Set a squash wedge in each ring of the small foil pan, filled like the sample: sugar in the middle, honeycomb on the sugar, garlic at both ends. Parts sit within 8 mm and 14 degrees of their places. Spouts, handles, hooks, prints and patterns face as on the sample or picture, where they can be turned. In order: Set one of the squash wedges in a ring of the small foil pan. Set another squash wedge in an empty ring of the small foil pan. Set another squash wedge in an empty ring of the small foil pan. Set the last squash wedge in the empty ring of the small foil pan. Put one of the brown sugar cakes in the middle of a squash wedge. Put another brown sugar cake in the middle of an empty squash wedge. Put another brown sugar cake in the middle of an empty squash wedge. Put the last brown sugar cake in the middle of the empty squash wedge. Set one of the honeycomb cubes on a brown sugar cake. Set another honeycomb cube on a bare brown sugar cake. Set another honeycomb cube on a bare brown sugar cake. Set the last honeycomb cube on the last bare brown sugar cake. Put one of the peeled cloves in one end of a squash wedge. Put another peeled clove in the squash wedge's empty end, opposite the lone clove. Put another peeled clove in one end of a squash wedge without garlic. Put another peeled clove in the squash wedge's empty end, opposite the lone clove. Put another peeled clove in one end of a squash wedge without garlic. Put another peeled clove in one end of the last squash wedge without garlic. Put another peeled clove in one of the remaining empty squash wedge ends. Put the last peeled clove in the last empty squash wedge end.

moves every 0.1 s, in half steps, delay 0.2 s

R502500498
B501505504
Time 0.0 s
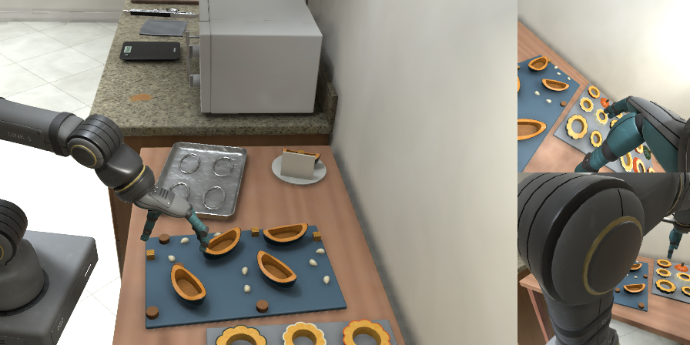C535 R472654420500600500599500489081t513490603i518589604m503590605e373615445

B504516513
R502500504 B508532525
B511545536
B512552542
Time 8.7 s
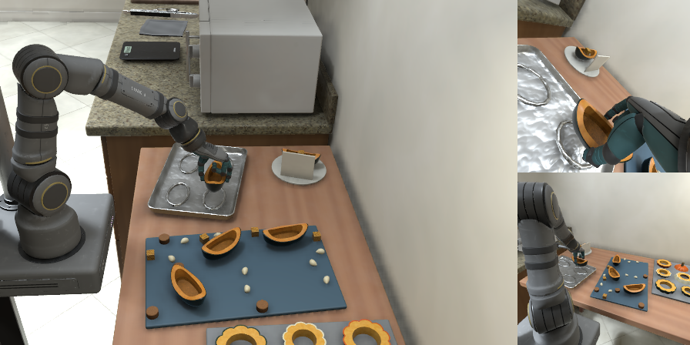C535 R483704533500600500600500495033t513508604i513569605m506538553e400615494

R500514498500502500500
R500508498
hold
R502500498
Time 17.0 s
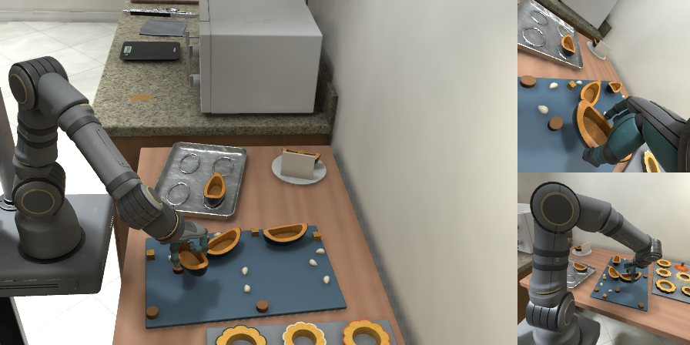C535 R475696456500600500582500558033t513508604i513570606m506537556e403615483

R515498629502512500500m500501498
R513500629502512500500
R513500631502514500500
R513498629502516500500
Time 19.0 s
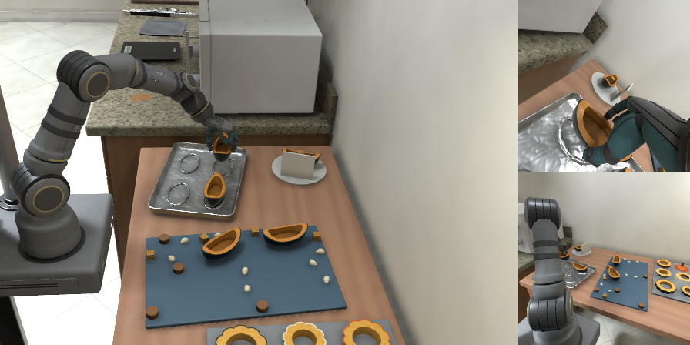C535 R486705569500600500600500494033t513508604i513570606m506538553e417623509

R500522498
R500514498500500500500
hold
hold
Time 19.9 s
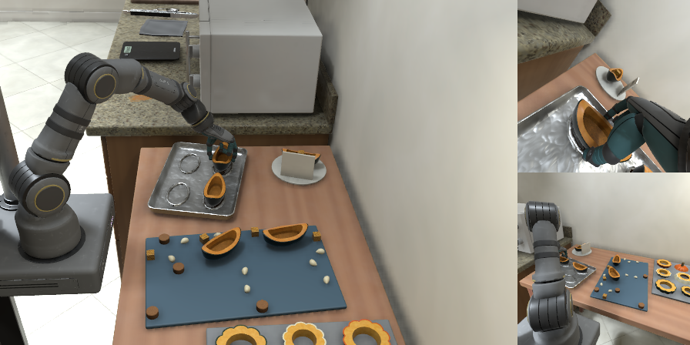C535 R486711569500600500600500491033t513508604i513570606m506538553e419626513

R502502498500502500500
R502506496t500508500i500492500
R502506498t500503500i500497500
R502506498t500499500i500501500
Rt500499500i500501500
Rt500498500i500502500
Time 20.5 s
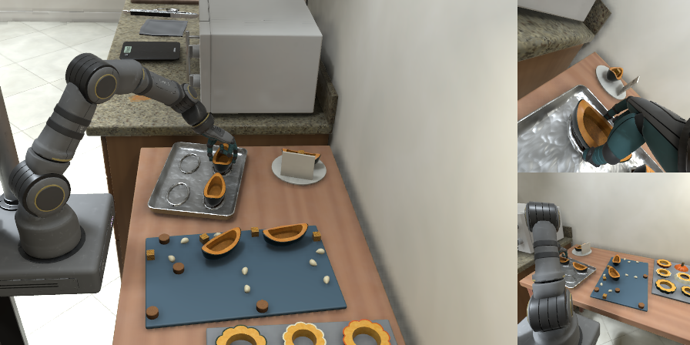C535 R486712569500600500600500490034t513507604i513571606m506538553e419627513

Rt500498500i500502500
R500496498t500494500i500505500m500500501
R500486498t500494500i500506500m500499505
R502472496500502500500m500498506
R504454492500508500500m500499506
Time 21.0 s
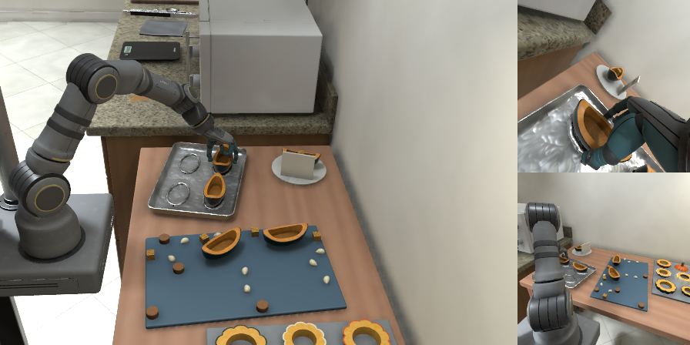C535 R486713569500600500600500491041t513503604i513575606m506538553e420627513

R509442483500516500500t500497500i500503500m500500505
R522442457500528500500i500503500
R534452428500536500500t500498500
R545470405500542500500m500500501
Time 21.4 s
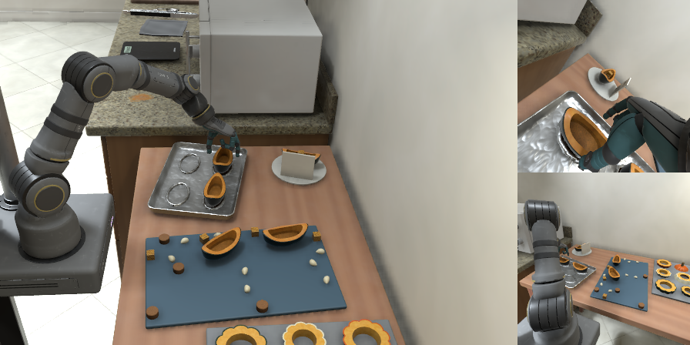C535 R487704567500600500599500484047t513498604i513580606m506536560e418625512

R549486397500544500500
R550496395500544500500
R550500395500544500500
R550500395500542500500
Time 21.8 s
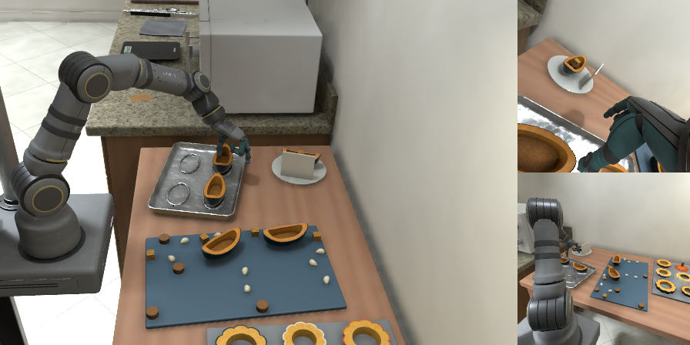C535 R495699551500600500591500458049t513497604i513581606m506536562e418623508

R550500393500542500500
R550500395500542500500
R548500395500544500500
R548500395500544500500
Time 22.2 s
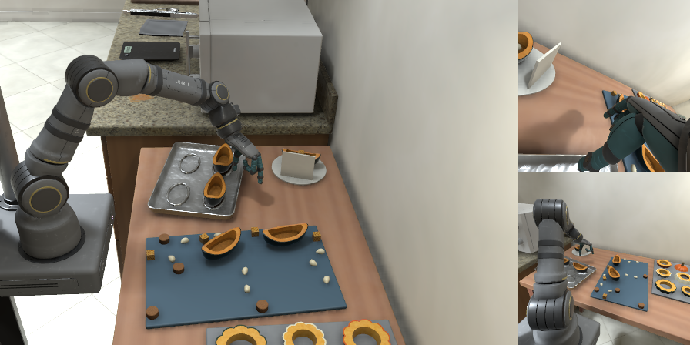C535 R505699531500600500576500435049t513497604i513581606m506536562e421624505

R548498395498544500500
R550498395498542500500
R551500397500542500500
R545500407500538500500
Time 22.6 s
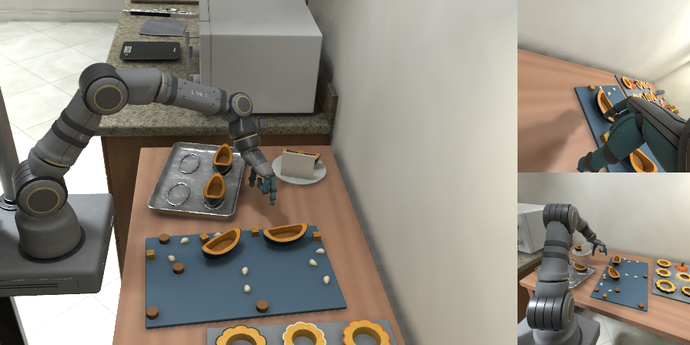C535 R514699512500600500555500416049t513497604i513581606m506536562e427628503

R536502420500532500500
R527502440500522498500
R518502459500514498500
R511500475
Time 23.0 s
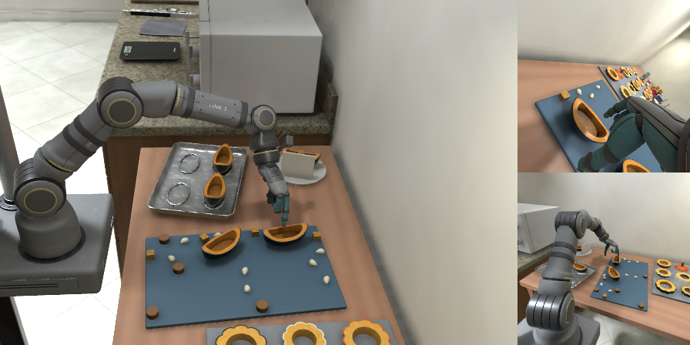C535 R522699496499600500534500406049t513497604i513581606m506536562e436634501

R505500488500504500500
R502500494
hold
R500500498
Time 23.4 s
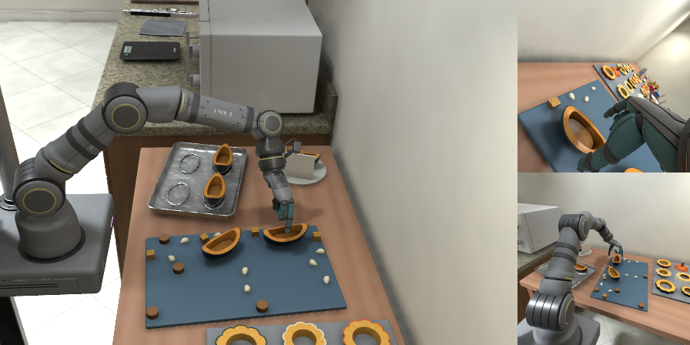C535 R524700492500600500529500404049t513497604i513581606m506536562e438636500

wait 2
R508516496
R514532493
R518546493
R514548495t500503500i500498500
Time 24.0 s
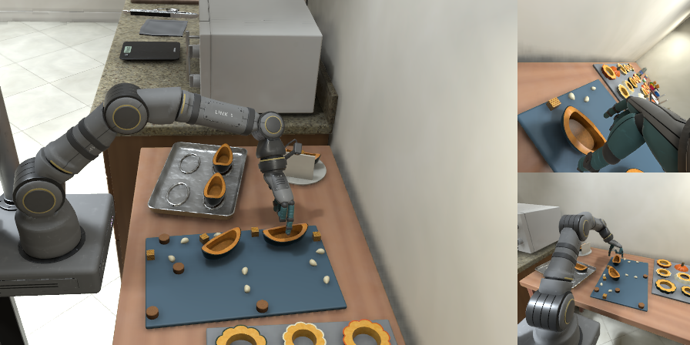C535 R525701491500600500529500404049t513497604i513581606m506536562e439637500

R508540496t500505500i500496500
R502528498t500505500
R500514498t500505500i500496500
R500506500t500505500i500496500
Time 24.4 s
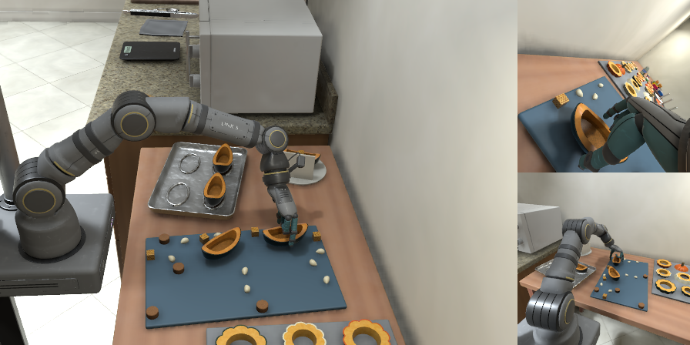C535 R527710490500600500529500404044t513500605i513578606m506536562e442641501

hold
Rt500504500i500497500
Rt500504500i500497500
R500500498i500496500
Rt500499500
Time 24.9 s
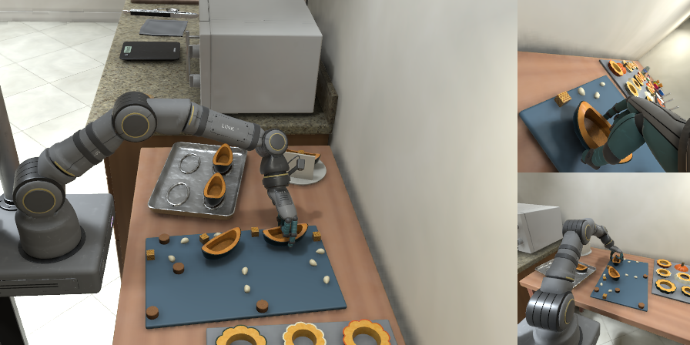C535 R527711490500600500529500404036t513506604i513574606m506536562e442642501

Rt500501500i500499500
Rt500506500i500495500m500500499
R500498500t501511500i501492500m500500497
R500488500t501511500i501491500
R500472500t501511499i501489499m500500497
R498450500500496500500t500510499m500500497
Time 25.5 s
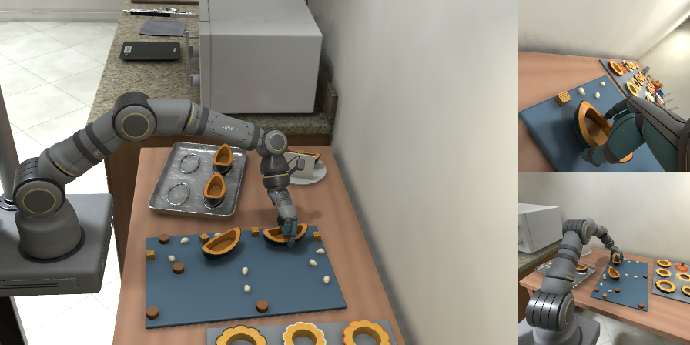C535 R527711490500600500529500404033t513509605i513572606m506536560e442642501

R494434504500492500500
R475428527500480500500t500511499m500500497e462454492
R455434555500472500500
R436454580500466500500
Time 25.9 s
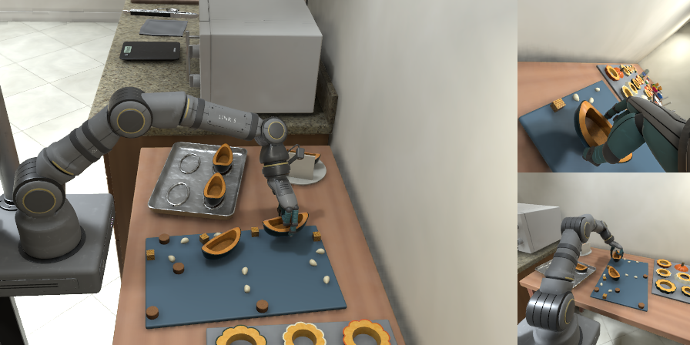C535 R526702491500600500532500405032t513509605i513571605m506537557e440639500

R427476592500464500500m500500498
R423494596500464500500
R423498596500464500500
R423500596500464502500
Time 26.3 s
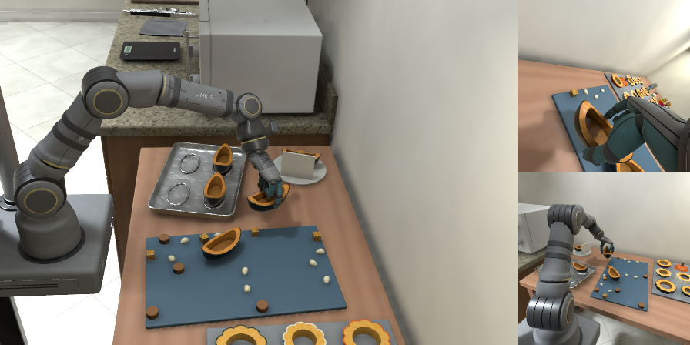C535 R515694506501600500552500415032t513509605i513571605m506537554e429628500

R423498594500464502500m500501499
R423498594500464502500
R425498594500464500500
R425500596500464502500
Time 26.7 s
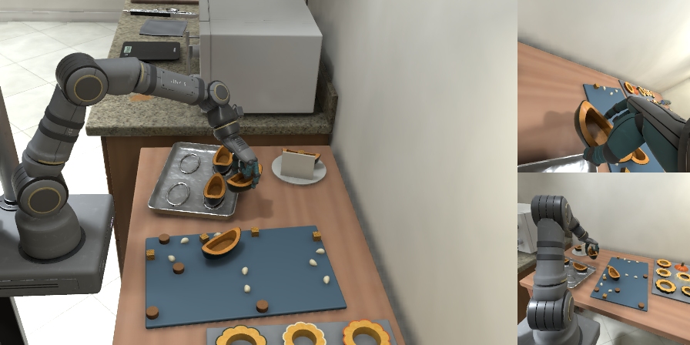C535 R500694524500600500571500429033t513509605i513571605m506537553e418622501

R425500596500464502500
R423498596500464502500
R423498594500464500500
R423498594502466500500
